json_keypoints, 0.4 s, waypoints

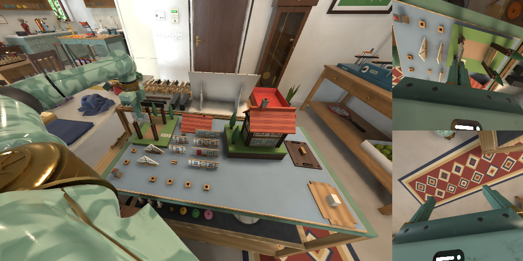R 230 -489 244, 1 -1 -100, 95 33 0, 110. L 359 564 196, 0 0 -100, 85 53 0, 3. Base. Head 39 42. Camera 139 53 538, 58 47 -67, 63 -77 0
{"right": {"points": [228.7, -488.3, 363.9, 168.0, -510.3, 243.6, 291.0, -468.0, 244.1]}, "left": {"points": [358.3, 564.5, 316.1, 368.2, 570.4, 196.1, 348.8, 558.4, 196.0]}, "base": [0.0, 0.0, 0.000], "head": [0.686, 0.732]}

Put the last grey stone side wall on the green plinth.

{"left": {"points": [360.0, 561.0, 305.4, 368.8, 566.3, 185.4, 351.6, 555.7, 185.4]}}
